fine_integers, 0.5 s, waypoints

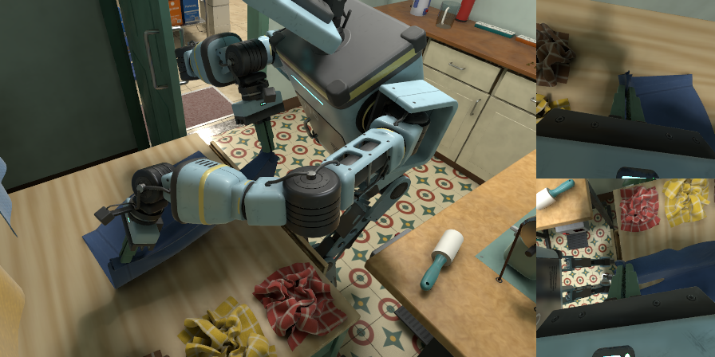R 331 112 462, -11 40 -91, 97 24 -1, 3. L 702 179 312, 48 2 -88, 4 -100 0, 5. Base. Camera 634 714 974, -34 -66 -68, -91 42 4
33089,11213,46179,-17187,-21847,-3578,340,70208,17922,31168,-30365,-549,-7704,503,0,0,0

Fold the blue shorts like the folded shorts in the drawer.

32767,12276,46160,-17148,-21777,-3713,0,70035,18427,31193,-30381,-539,-7681,0,-14,-5,1
